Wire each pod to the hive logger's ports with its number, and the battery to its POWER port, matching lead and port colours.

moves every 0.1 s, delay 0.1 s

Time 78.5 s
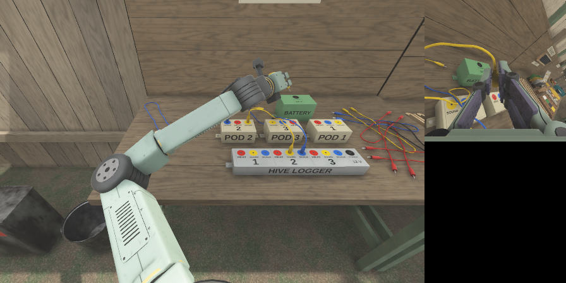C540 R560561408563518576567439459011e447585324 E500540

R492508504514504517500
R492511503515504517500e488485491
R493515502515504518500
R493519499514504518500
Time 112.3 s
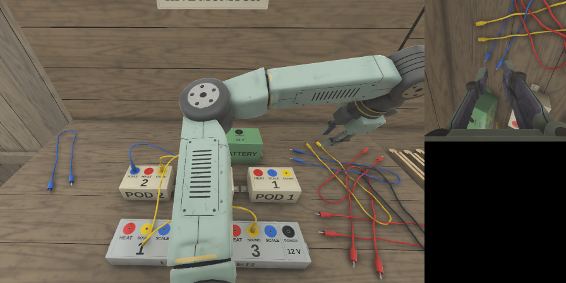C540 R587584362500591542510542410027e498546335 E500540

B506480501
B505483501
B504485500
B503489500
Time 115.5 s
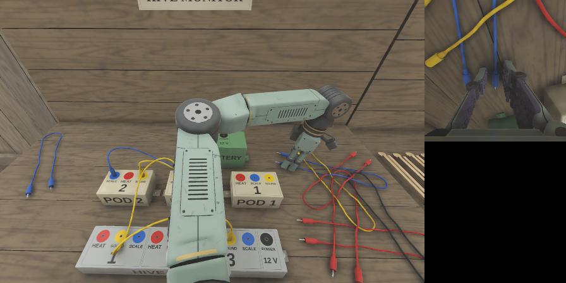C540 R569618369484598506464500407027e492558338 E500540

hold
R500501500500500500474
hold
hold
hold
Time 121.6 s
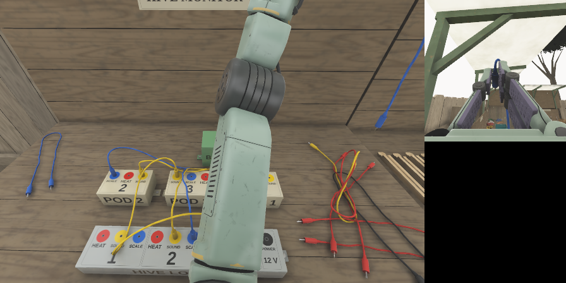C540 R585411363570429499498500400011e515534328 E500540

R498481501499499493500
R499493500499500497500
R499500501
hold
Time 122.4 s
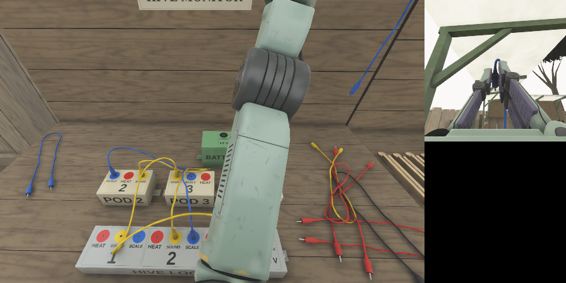C540 R584404363564423499498500400011e521528323 E500540

hold
hold
hold
hold
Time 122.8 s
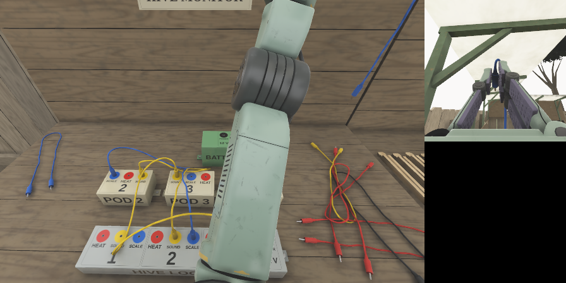C540 R584404363564423499498500400011e521528323 E500540

hold
hold
hold
hold
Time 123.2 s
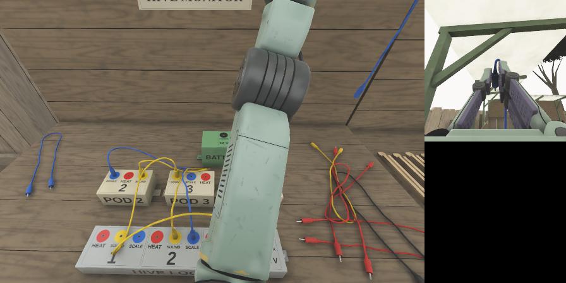C540 R584404363564423499498500400011e521528323 E500540

hold
hold
hold
hold
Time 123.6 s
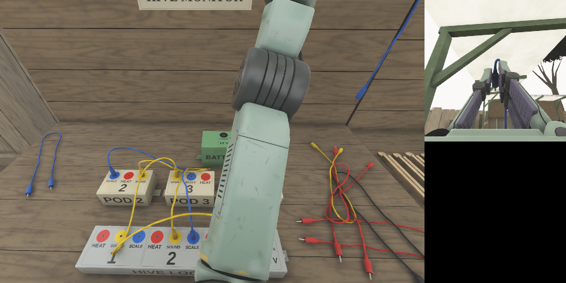C540 R584404363564423499498500400011e521528323 E500540

hold
hold
hold
hold
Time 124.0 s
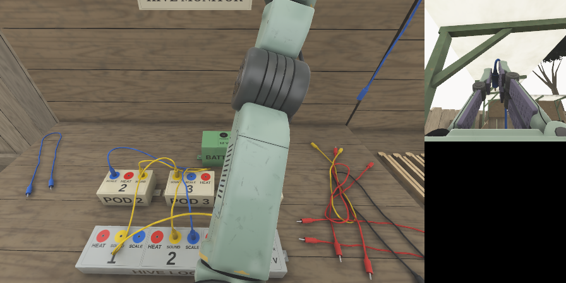C540 R584404363564423499498500400011e521528323 E500540

hold
hold
hold
hold
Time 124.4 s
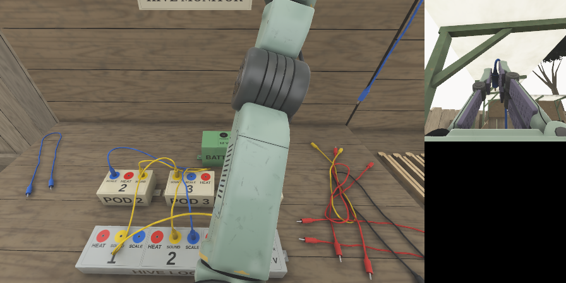C540 R584404363564423499498500400011e521528323 E500540

hold
hold
hold
hold
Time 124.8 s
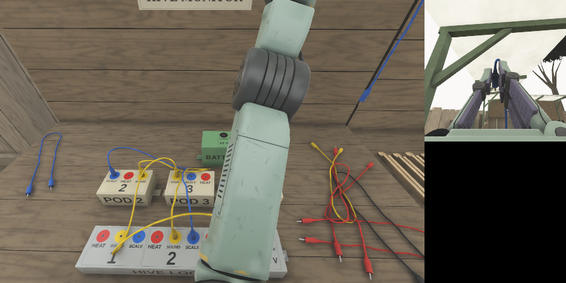C540 R584404363564423499498500400011e521528323 E500540

hold
hold
hold
hold
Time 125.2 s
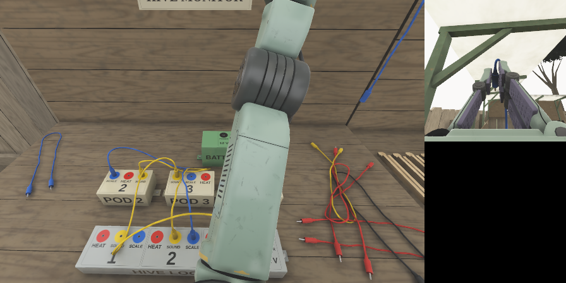C540 R584404363564423499498500400011e521528323 E500540

R491500505499499498500
R480500512498498494500
R465501521495496488500
R456503526492494483500
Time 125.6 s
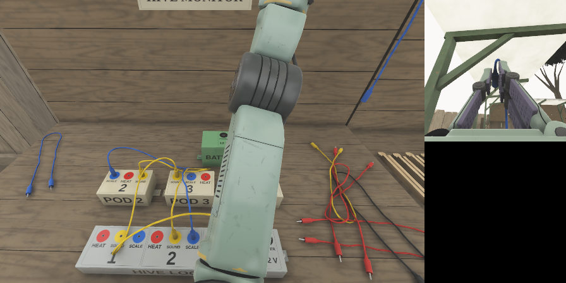C540 R578404366560420502500497400011e520531325 E500540

R453504526492493482500
R457503523494494485500
R463502519497492489500
R470502515499490492500
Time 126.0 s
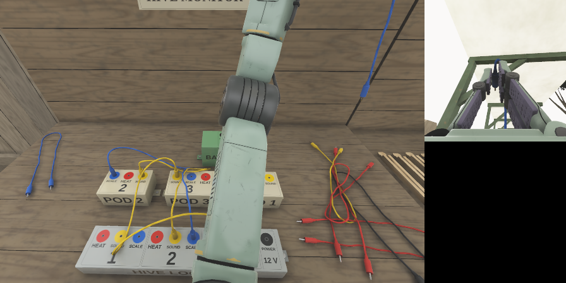C540 R559406377539409516508486401011e516542332 E500540

R482501509500492495500
hold
hold
hold
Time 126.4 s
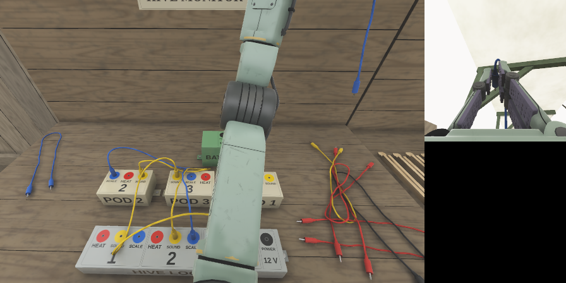C540 R553406380532407519516485402011e516544333 E500540

hold
hold
R500500500 B499497500
B497493500
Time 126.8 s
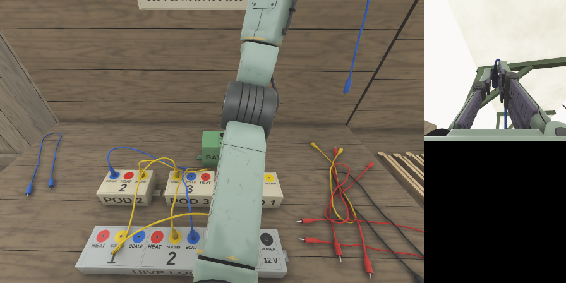C540 R553406380532407519516485402011e516544333 E500540

B495489500
B493484500
B491480500
B490477500
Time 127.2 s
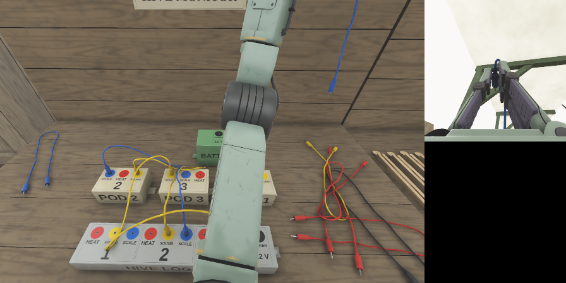C540 R553406380532407519516485402011e516544333 E500540

B488474500
B487470500
B486467499
B485465499
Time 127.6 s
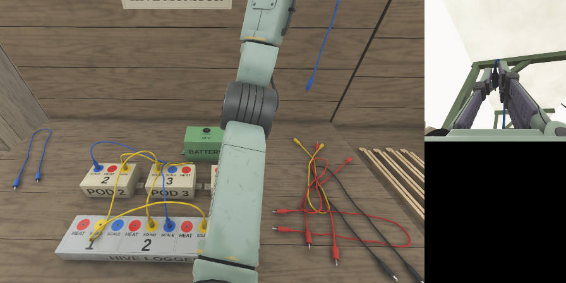C540 R553406380532407519516485402011e515544334 E500540

B483463500
B482461500
B482458500
B482457500
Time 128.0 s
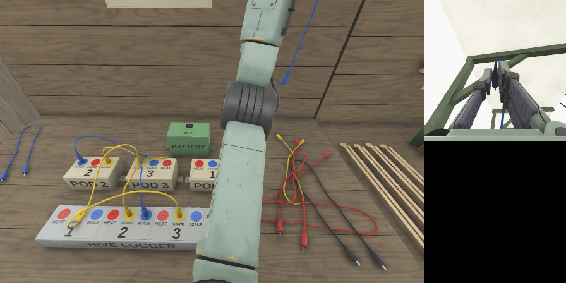C540 R553406380532407519516485402011e514544334 E500540

B481456500
B480455500
B480456499
B481457499
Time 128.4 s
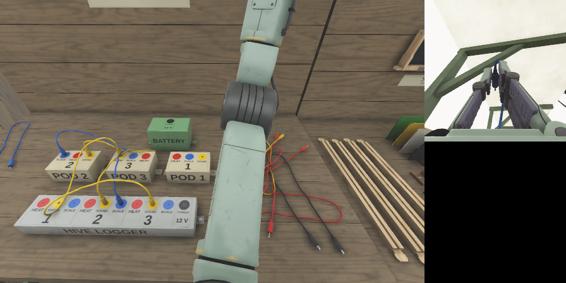C540 R553406380532407519516485402011e514544334 E500540

B481456500
B481457500
B482459500
B482461500
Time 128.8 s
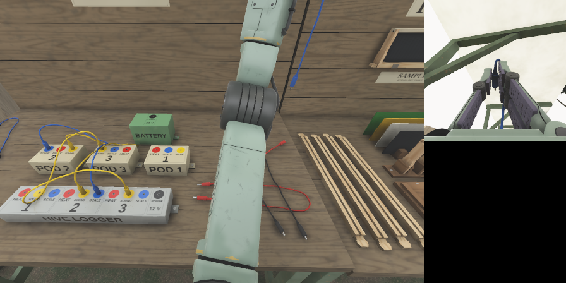C540 R553406380532407519516485402011e514544334 E500540

B483462500
B485464499
B486466499
B487471500
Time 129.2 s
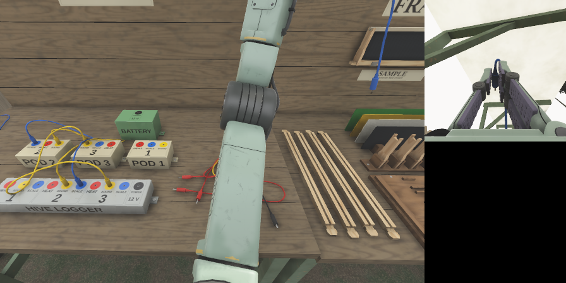C540 R553406380532407519516485402011e514544334 E500540

B488474500
B490477500
B491480500
B493484500
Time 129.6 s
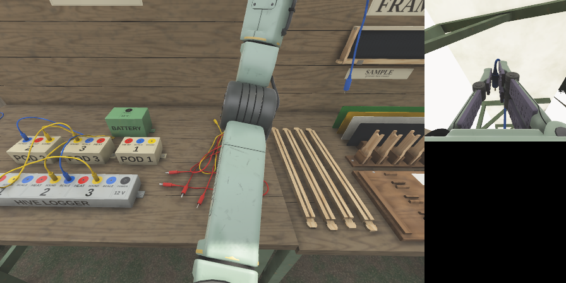C540 R553406380532407519516485402011e515544333 E500540

B495489500
B497493500
hold
hold
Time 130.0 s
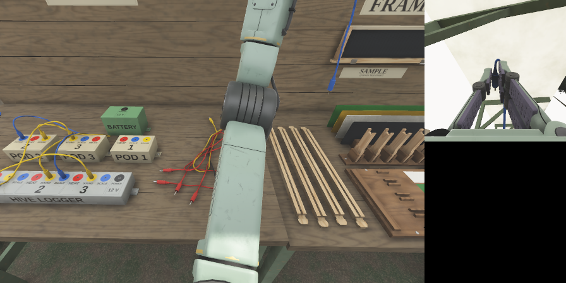C540 R553406380532407519516485402011e516544333 E500540

hold
hold
hold
hold
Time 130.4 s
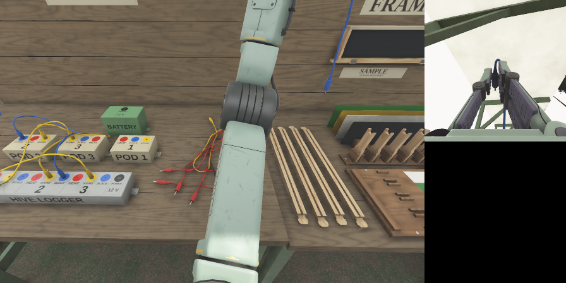C540 R553406380532407519516485402011e516544333 E500540

hold
hold
hold
hold
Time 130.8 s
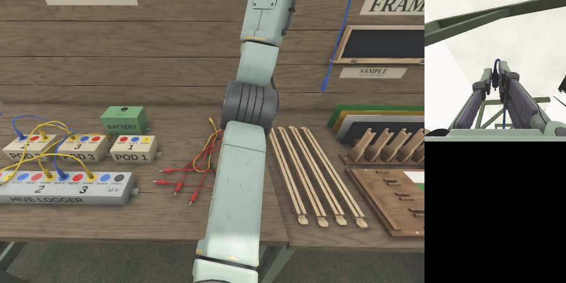C540 R553406380532407519516485402011e516544333 E500540

hold
hold
hold
hold
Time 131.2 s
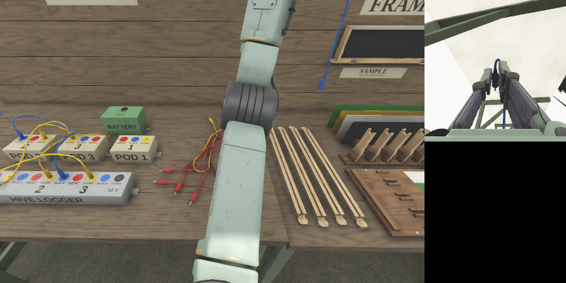C540 R553406380532407519516485402011e516544333 E500540

hold
hold
R485501508500492497500
R468503516500484495500
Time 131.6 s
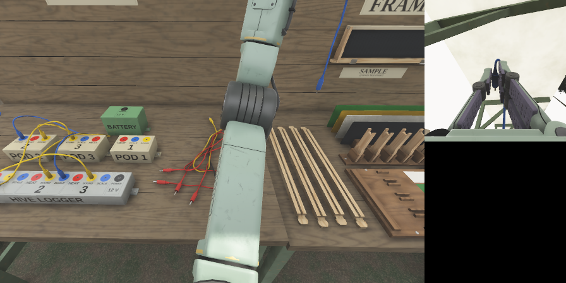C540 R552406380531407519517485403011e516544333 E500540

R456506523499479493500
R450506526499475492500
R449507526498473493500
R450509526497474494500
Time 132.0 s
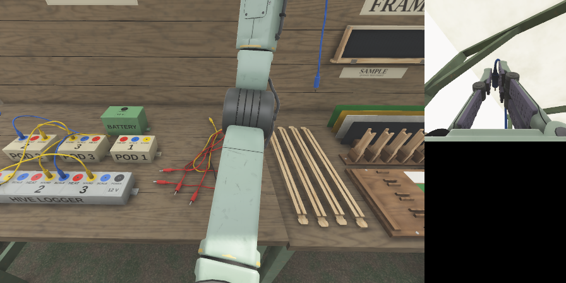C540 R533408390514405528546482413011e517547334 E500540

R450510525496474495500
R454510524495475497500
R458510521495477497500
R462511519495479498500
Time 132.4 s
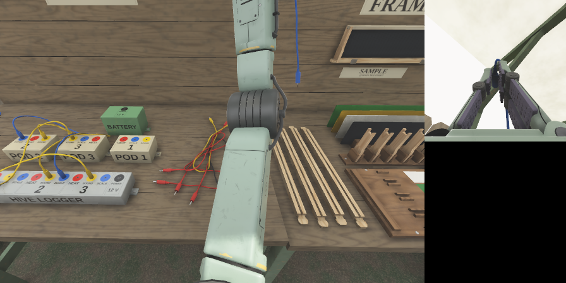C540 R512412401497407536574474438011e521547333 E500540

R466512518494480499500
R465512517494480499500
R466513516494480499500
R467515516493480501500
